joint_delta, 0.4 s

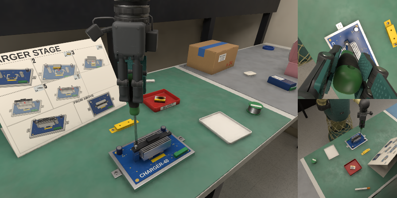R joints 162 -9 20 87 3 -73 141, 697 48 244, 1 0 -100, 87 -50 0, 31. Torso joints 470. Base. Camera 341 163 440, 79 -34 -51, -38 -92 3

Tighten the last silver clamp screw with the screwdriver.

R456601623506353490107491 B500500500
